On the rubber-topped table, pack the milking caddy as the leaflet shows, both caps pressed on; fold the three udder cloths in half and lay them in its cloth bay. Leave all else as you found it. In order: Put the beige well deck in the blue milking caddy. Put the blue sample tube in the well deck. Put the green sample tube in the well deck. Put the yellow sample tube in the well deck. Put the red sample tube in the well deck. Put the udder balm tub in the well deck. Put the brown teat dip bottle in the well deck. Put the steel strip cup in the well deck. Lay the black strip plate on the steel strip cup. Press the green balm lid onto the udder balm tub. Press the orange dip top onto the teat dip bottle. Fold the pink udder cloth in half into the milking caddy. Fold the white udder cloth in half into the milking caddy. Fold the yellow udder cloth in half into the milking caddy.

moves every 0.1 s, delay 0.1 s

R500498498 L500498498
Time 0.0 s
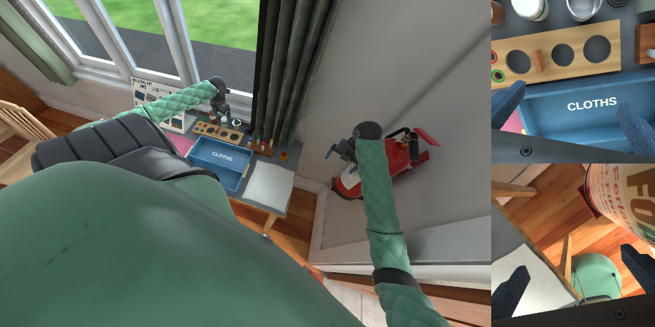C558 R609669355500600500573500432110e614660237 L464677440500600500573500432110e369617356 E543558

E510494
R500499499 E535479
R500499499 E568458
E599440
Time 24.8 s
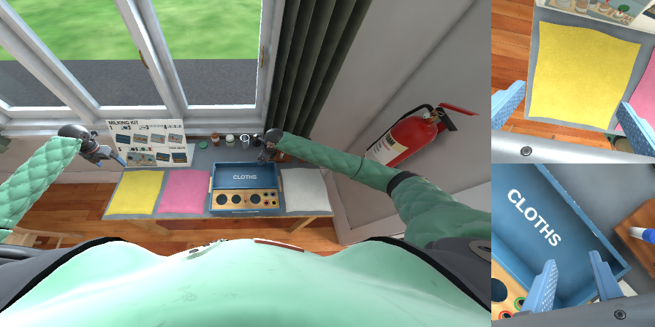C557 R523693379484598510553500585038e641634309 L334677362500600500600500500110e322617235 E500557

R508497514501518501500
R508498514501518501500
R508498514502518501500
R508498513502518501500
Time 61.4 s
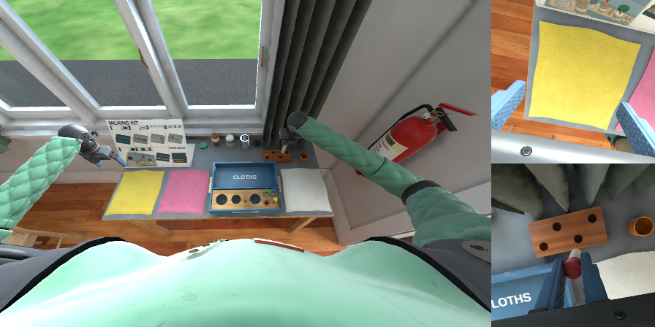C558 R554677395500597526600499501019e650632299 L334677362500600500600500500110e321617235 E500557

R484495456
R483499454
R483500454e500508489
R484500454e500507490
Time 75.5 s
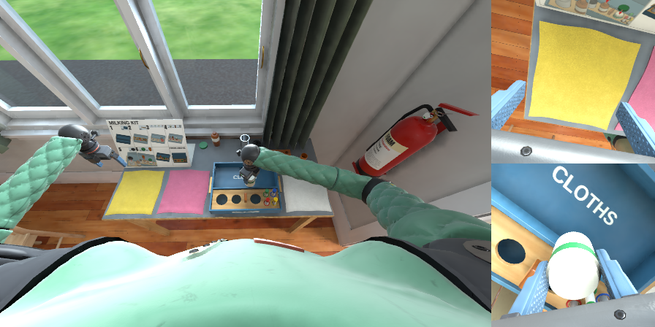C557 R507696348500600500557500582055e629645308 L334677362500600500600500500110e322617236 E500557

R516502460500488500500
R513505467499490500500
R508508480499494500500
R504510492
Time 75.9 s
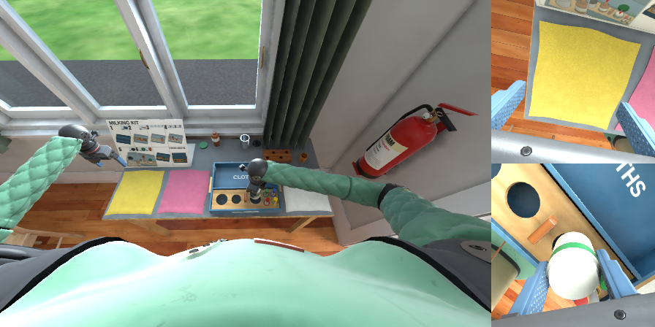C557 R513698333500600500542500591055e636644302 L334677362500600500600500500110e322617236 E500557

R501506499
hold
hold
hold
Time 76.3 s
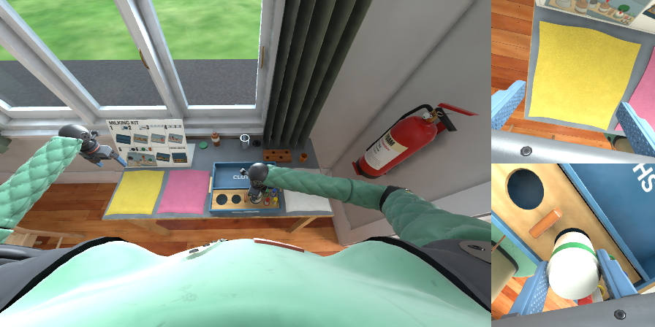C557 R513700332500600500542500591055e636644302 L334677362500600500600500500110e322617236 E500557

hold
R500501498
R500503498
R500504499
R500504499
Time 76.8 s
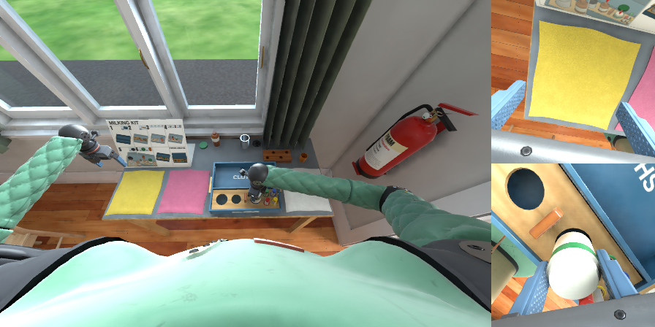C557 R513702332500600500542500591055e635645301 L334677362500600500600500500110e322617236 E500557

R501504499
R501504499
R501504499
R501504499
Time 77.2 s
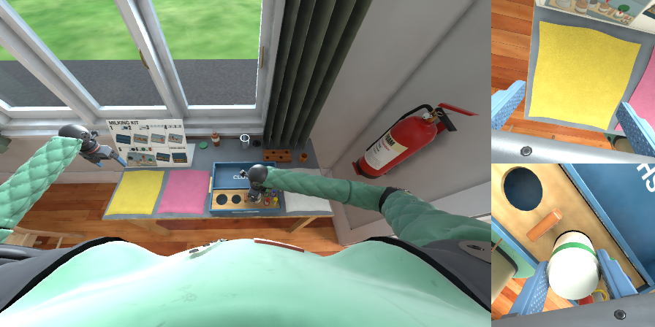C557 R513704332500600500542500591055e635645301 L334677362500600500600500500110e322617236 E500557

R501504499
R501504499
R501504499e498499504
R501504499
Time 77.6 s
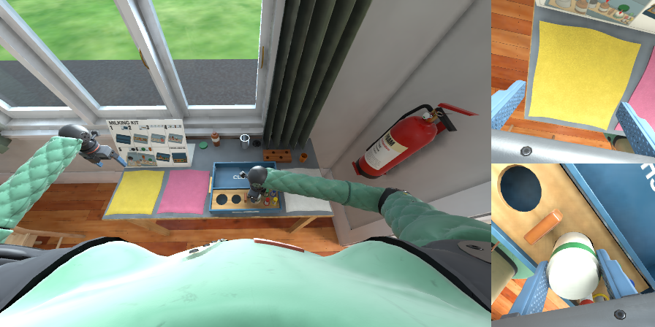C557 R513707332500600499542500591055e635646301 L334677362500600500600500500110e322617236 E500557

R501504500
R500504499
R500504499
R501504499
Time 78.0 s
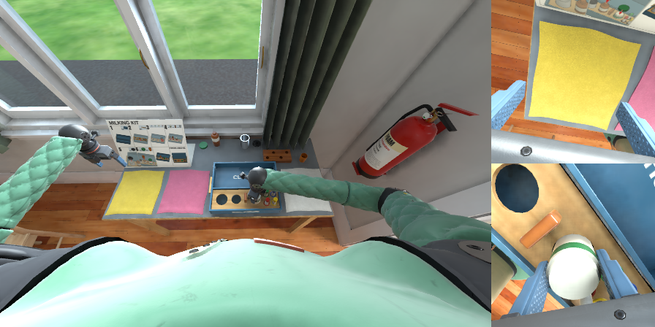C557 R513709332500600500542500591055e635646300 L334677362500600500600500500110e322617236 E500557

R501504500
R501504500
R501503499
R501503499
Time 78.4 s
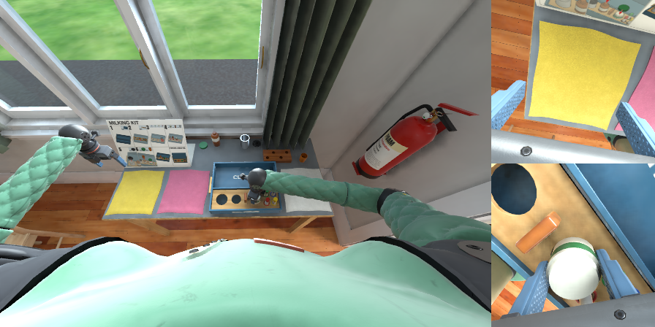C557 R513712332500600500542500591055e634647300 L334677362500600500600500500110e322617236 E500557

R501504499
R501504499
R501504499
R500504499
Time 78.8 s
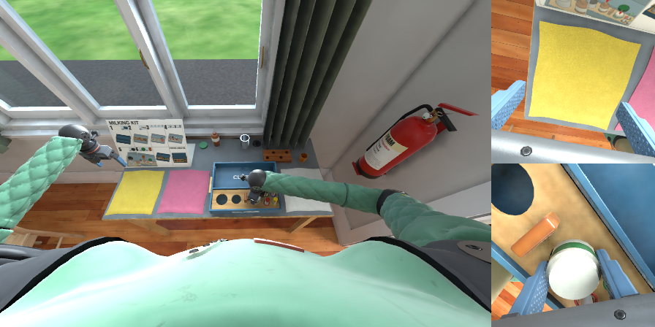C557 R513714332500600500542500591055e634647299 L334677362500600500600500500110e322617236 E500557

R501498499
hold
hold
hold
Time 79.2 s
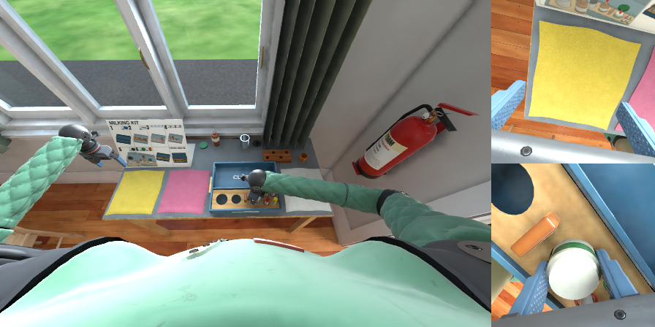C557 R513714332500600500542500591055e634647299 L334677362500600500600500500110e322617236 E500557

hold
hold
R500499499500500500511
hold
hold
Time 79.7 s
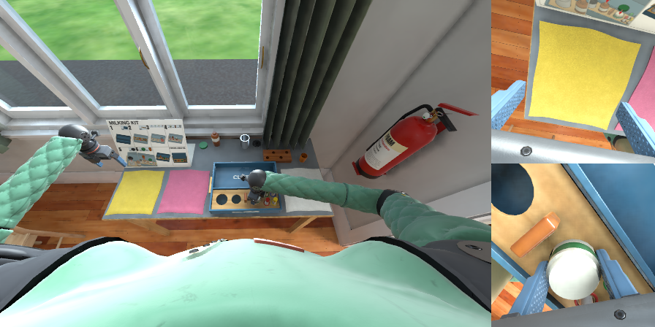C557 R513714332500600499542500591061e634647299 L334677362500600500600500500110e322617236 E500557

R501500499
hold
hold
hold
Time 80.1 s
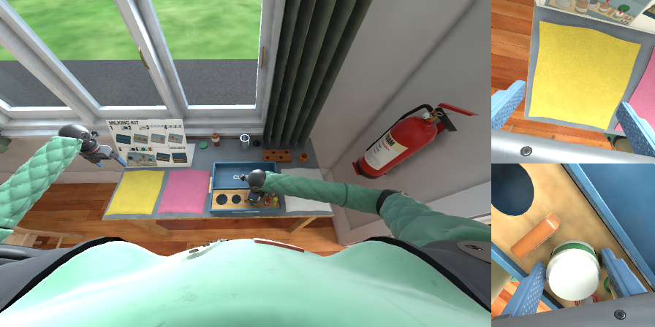C557 R513714332500600499542500591066e634647299 L334677362500600500600500500110e322617236 E500557

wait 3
R501500500
hold
R501499499
hold
hold
R501495499 L508498500
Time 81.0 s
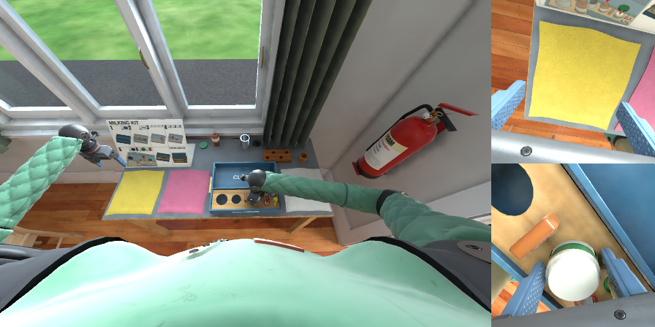C557 R513714332500600499542500591066e634647299 L334677362500600500600500500110e322617236 E500557

R501490499 L517499502
R501484499 L528499503
R501479499 L538499505
R501477500 L544500506
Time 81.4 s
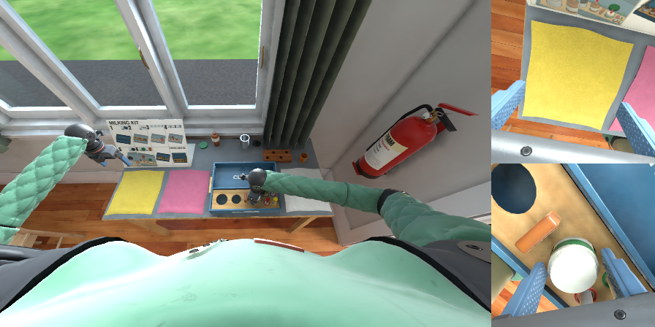C557 R513709332500600500542500591066e635646300 L343677363500600500600500500110e324621239 E500557

R501477500 L549500507
R502476500 L550501507
R504476502500501500500 L550501507
R511480508500504500500 L549500507
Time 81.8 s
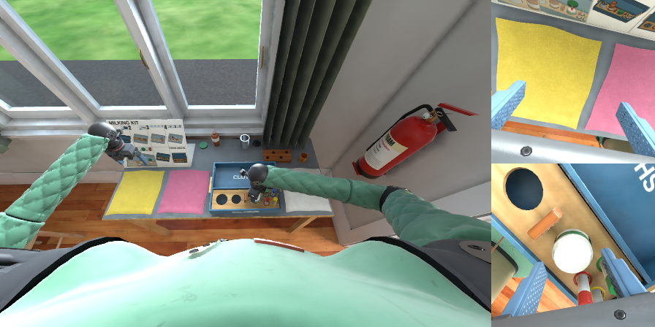C557 R513699332500600500542500591066e636644302 L363678367500600500600500500110e330630246 E500557

R519486514500507500500 L550500507
R524492519500509500500 L551500507e525527525
R527497522501511500500 L551500508
R527500522500511501500 L550501508
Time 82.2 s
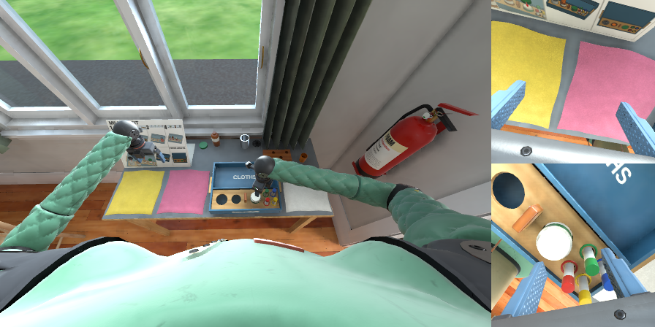C557 R521694339500600500552500585066e642639300 L385679370500600500600500500110e339640255 E500557

R528500522500511500500 L549501507
R527500522500511500500 L550501509e523516530
R527500522500511500500 L549501512500500500496e517507535
R528500523501511500500 L547501516e521509537
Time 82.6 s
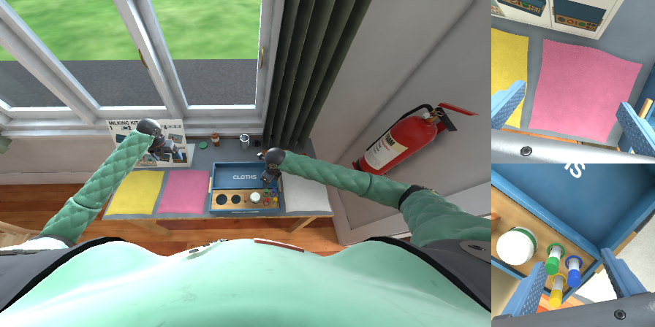C557 R532695349499600499566501575066e648635297 L406680375500600500600500500110e347646267 E500557

R528500522501511500497 L544502521500500500492
R527500521500511500500e510490498 L541503526
R528500522500511500500e509490499 L538503531500500499494
R527499522500510500500e508492499 L533503535
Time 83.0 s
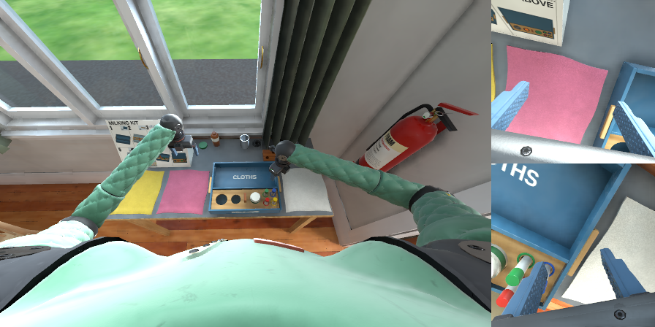C558 R544695359500600500578500563063e653631295 L424682385500600499600500500096e360652282 E500557

R526500521500510500500 L529504538501500500494
R527499522501511500500 L523504541
R527500522501511500500 L520504543501500500493
R526499522500511500500 L518503545
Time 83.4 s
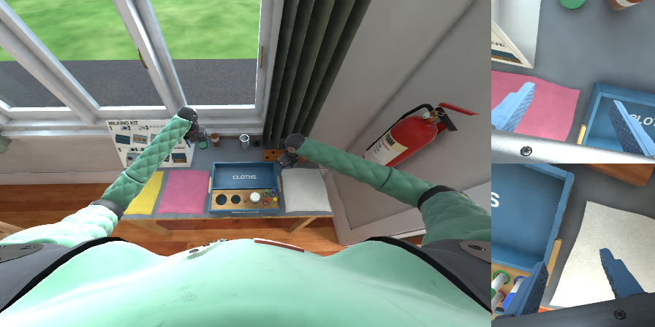C558 R557696370499600500588501548063e657627293 L437684405500600500600500500083e373653298 E500557

R526500522500511500500 L518504546501500500494
R526500522501511500500 L517504545
R526499521501511500500 L516505544501499500496
R527498522500511499500 L514509540
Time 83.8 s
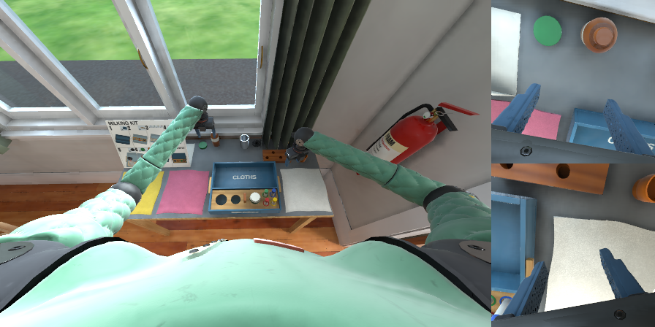C558 R567696379499600500594501535063e659625291 L444687422500600500600500500073e386650314 E500557

R526499522500511499500 L511515532
R525499522500511500500 L507521521
R525499521501511500500 L502523510
R525499521501510500500 L500524503
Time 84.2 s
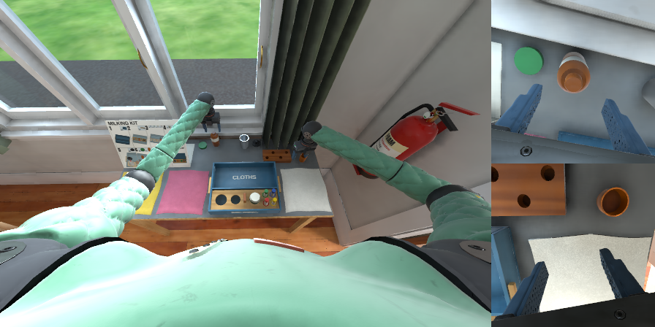C558 R579697389499600500598501519063e659624291 L448694435500600500600500501073e394649320 E500557

R523499519500509500500 L498522500
R520499517500508499500e496498510 L498522499
R515499513500507499500 L499521500
R511498509501505500500 L499519500
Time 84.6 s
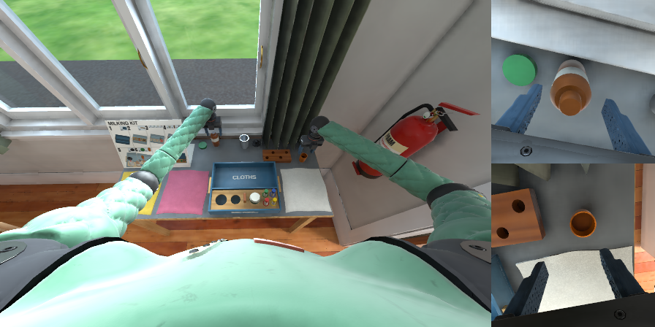C558 R588697397500600500600500506063e659622293 L448704435500600500600500501073e397650319 E500557

R507499505501503500500 L499514500
R503498502 L499507499
hold
R499498499500500500500
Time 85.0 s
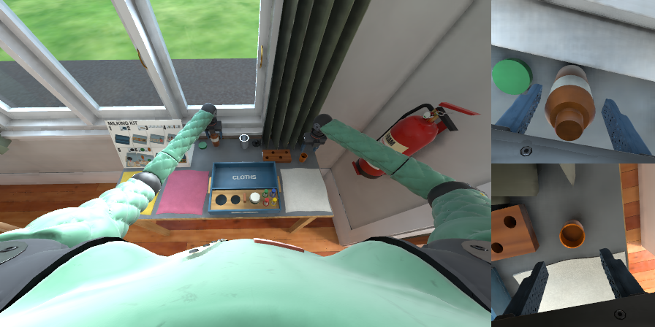C558 R591697399500600501600500501063e659622293 L448710436500600500600500501073e397651318 E500557

hold
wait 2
R498498499 L499498499
R497497499 L499497498
hold
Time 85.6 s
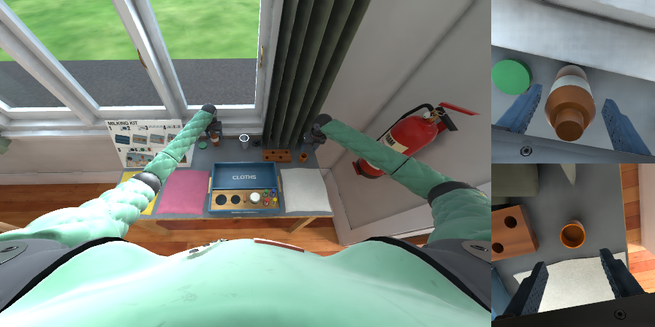C558 R591697399499600500600501501063e659622293 L448710435500600500600500501073e397651318 E500557

R499498499 L499498499
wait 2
L498500500500500500492
L497500501
L497500500
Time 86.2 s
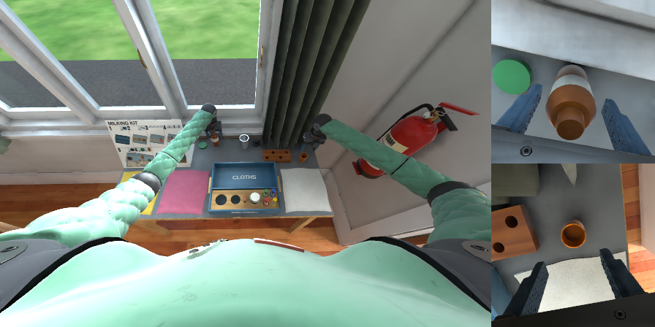C558 R591697399499600500600501501063e659622293 L448710436500600500600500501065e397651319 E500557

L498499499500500499492
hold
L499498499500500500492
hold
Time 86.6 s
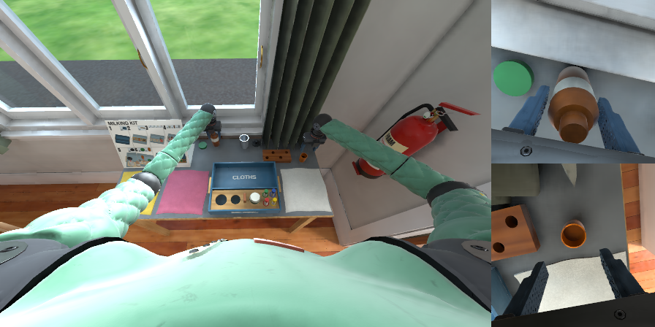C558 R591697399499600500600501501063e659622293 L447710436500600500600500501049e397651319 E500557

L499499499500500500492
hold
L499499499500500500492
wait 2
L499491499
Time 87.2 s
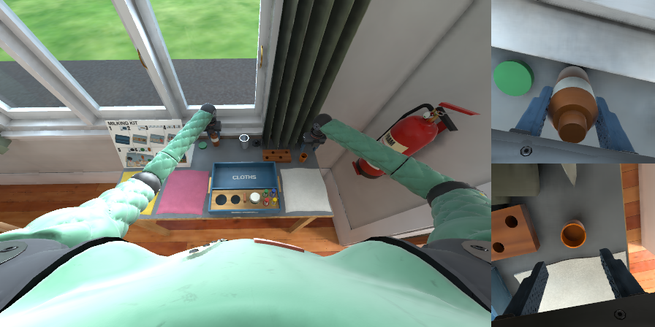C558 R591697399499600500600501501063e659622293 L447710436500600500600500501049e397651319 E500557

L499482499
L499475500
L500471499
L500469496500501500500e497491509
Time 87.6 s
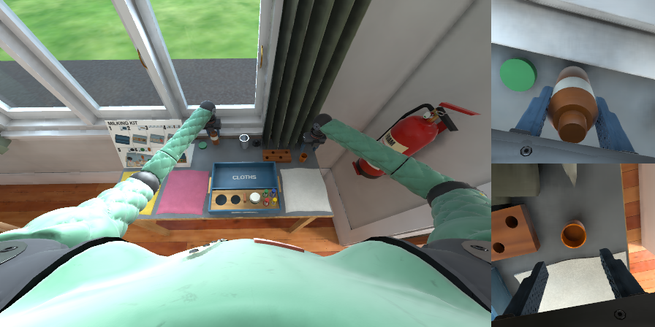C558 R591697399499600500600501501063e659622293 L448702436500600500600500501049e396650319 E500557

L501470492500503500500
L505475481500506500500
L510482469500509499500
L513490459499512500500
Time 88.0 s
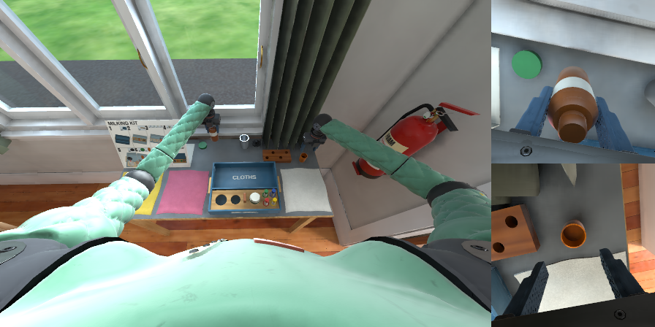C558 R591697399499600500600501501063e659622293 L450692428500600501600500493049e390650316 E500557

L515495455499514500500
L517499452499514500500
L516500452500514499500
L515499453500515499500
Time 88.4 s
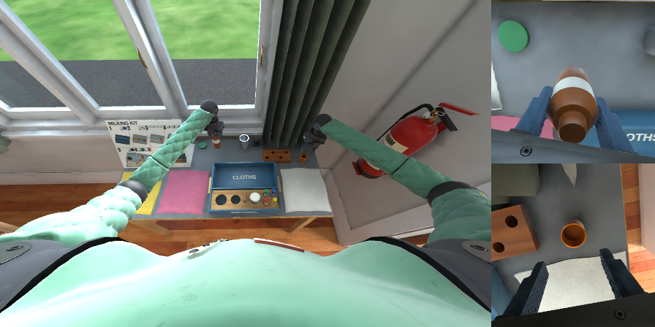C558 R591697399499600500600501501063e659622294 L457691409500600500596500472049e384654307 E500557

L515500452499515500500
L515499453499514500500
L517500452500514500500
L515499454500514500500
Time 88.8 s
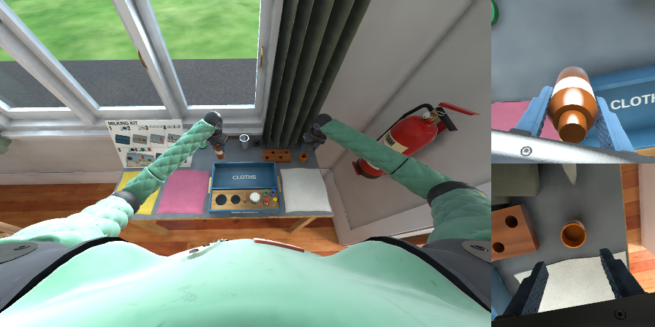C558 R591697399499600500600501501063e659622294 L464691389500600500588500453049e378656298 E500557

L516499452499515500500
L515498454499514500500
L515499454500514500500
L516499453500515499500
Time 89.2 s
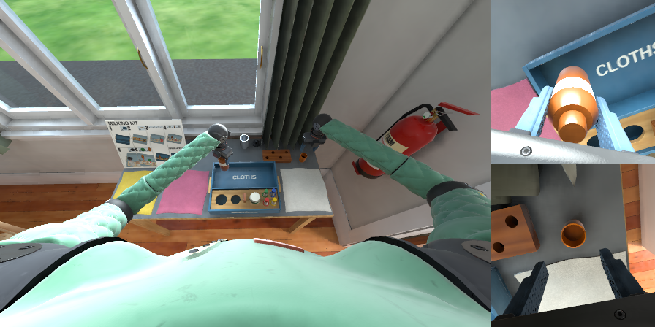C558 R591697400499600500600501501063e659622294 L471691369500600500575501434049e374657291 E500557

L516499453499514499500
L515499454499514500500
L515499454500514500500
L516499453500514500500
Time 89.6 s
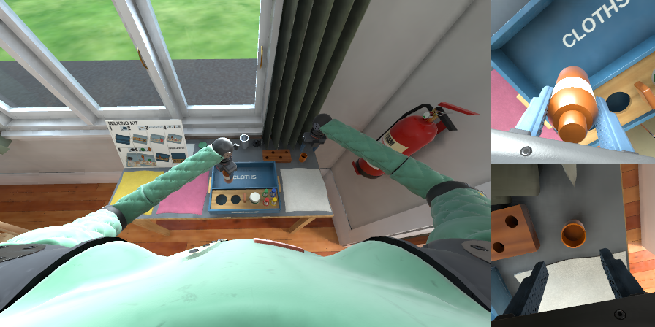C558 R591697400499600500600501501063e659622294 L478691350500600500560500420049e371659286 E500557

L515499454500514500500
L513502461500512500500
L510506468499510500500
L505509481
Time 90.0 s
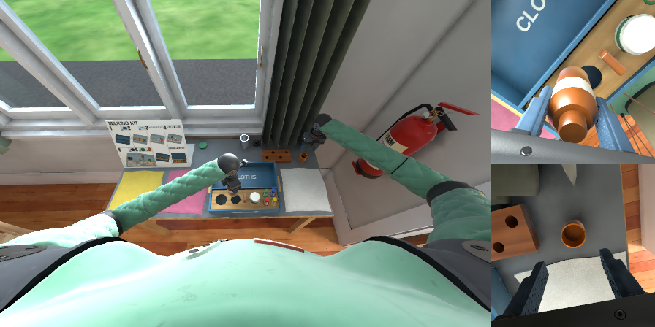C558 R591697400499600500600501501063e659622295 L484692334500600500546501411049e371660282 E500557

L501509493500502499500
L499505499
L499501500
hold
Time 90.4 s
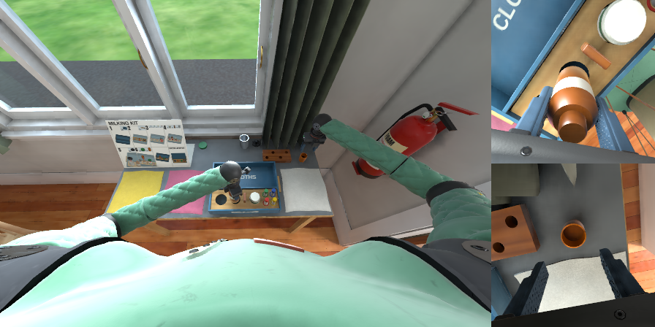C558 R591697400499600500600501501063e659622295 L485696331500600500543500409049e371660281 E500557

hold
hold
L500500499
L501502499
L502503499
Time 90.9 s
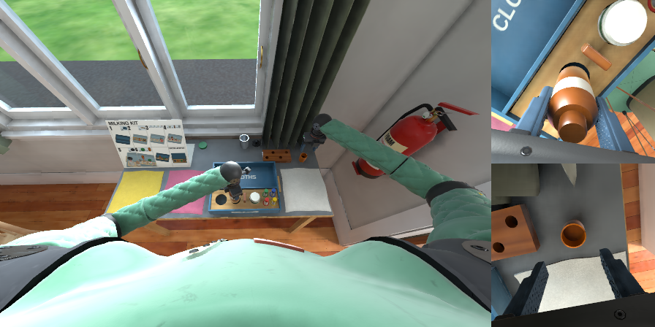C558 R591697400499600500600501501063e659622295 L485697331500600500543500410049e371660281 E500557

L501503499
L500504498
L499504498
L499503499
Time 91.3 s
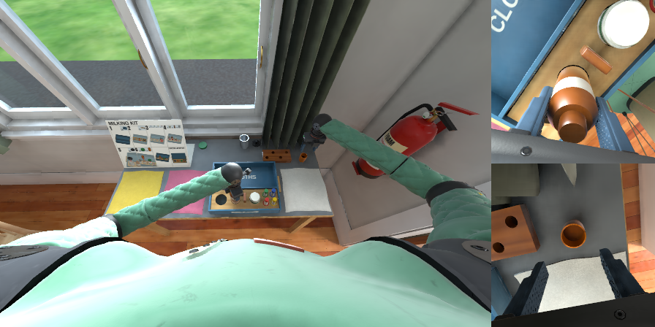C558 R591697400499600500600501501063e659622295 L486699331500600500543500410049e371661280 E500557

L499503499
L500504499
L500504499
L499504499
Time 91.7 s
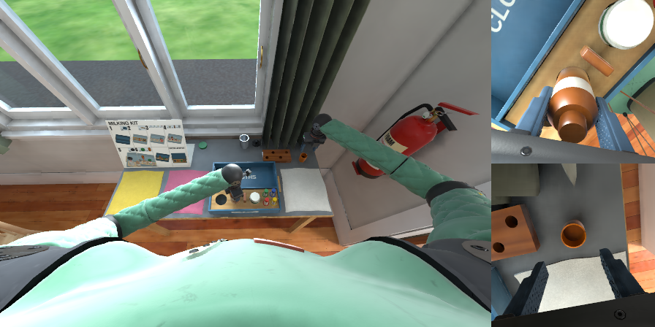C558 R591697400499600500600501501063e659622295 L486701331500600500543500410049e371661280 E500557

L499504499
L499504499
L499503499
L499503499
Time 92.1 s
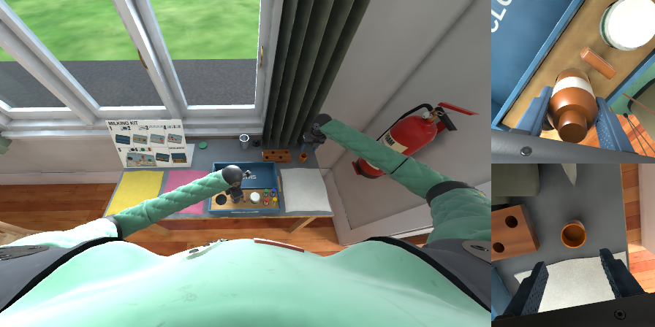C558 R591697400499600500600501501063e659622295 L486704331500600500543500410049e371661279 E500557

L499504499
L499504499
L499503499
L499504499
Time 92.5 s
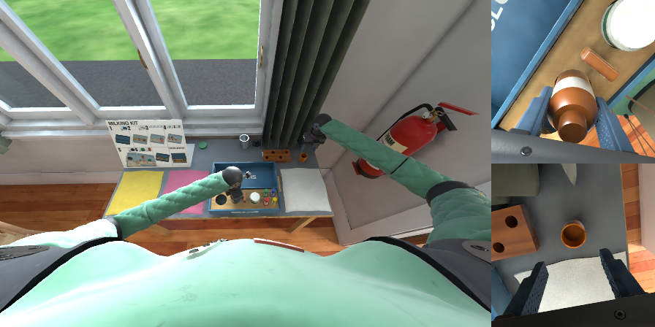C558 R591697400499600500600501501063e659622295 L486706331500600500543500410049e371662278 E500557

L499504499
L499503500
L499503500
L500504499
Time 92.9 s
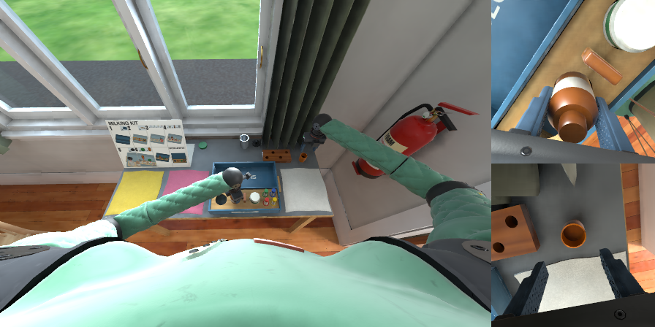C558 R591697400499600500600501501063e659622295 L485708331500600500543500410049e371662278 E500557

L500503499
L499498499
hold
hold
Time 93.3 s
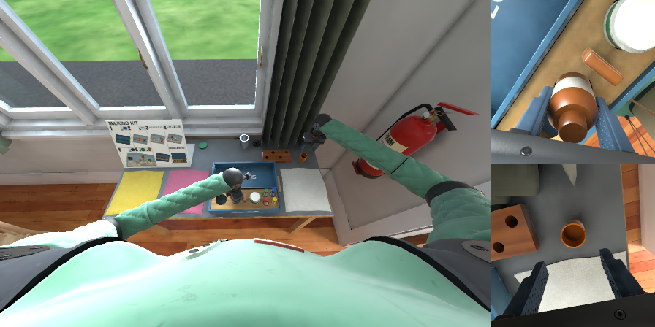C558 R591697400499600500600501501063e659622295 L485708331500600500543500410049e371662278 E500557

hold
hold
hold
L500499499500500500511
hold
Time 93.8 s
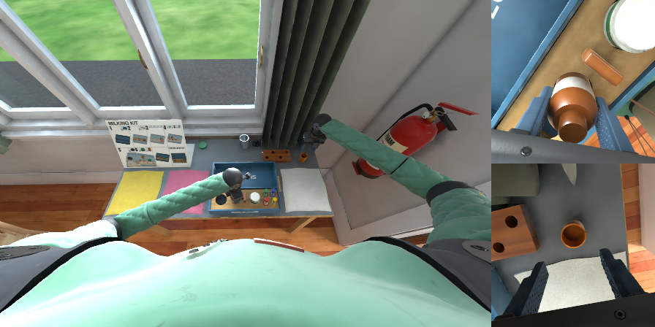C558 R591697400499600500600501501063e659622295 L486708331500600500543500410052e371662278 E500557

hold
hold
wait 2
L499491499
L499482499
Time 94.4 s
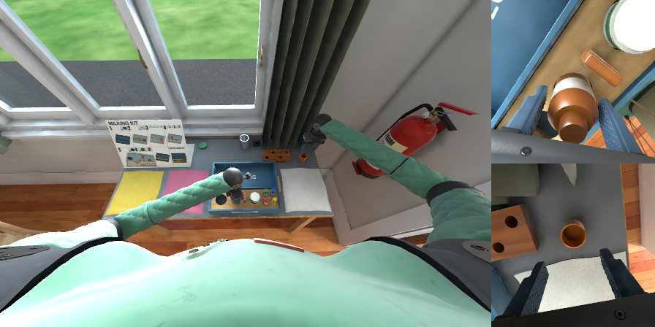C558 R591697400499600500600501501063e659622295 L486708331500600500543500410060e371662278 E500557

L499475499
L499471500
L499469502500499500500
L500470508500497500503
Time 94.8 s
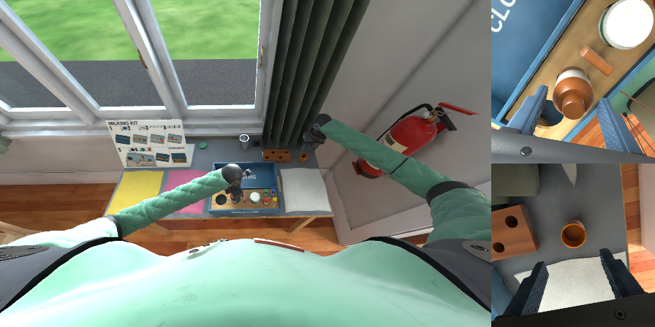C558 R591697400499600500600501501063e659622295 L486697332500600500543500410060e372661281 E500557

L502482524500492500500
L504493539500487500505
L504500546500484500500
L504501547500484500500
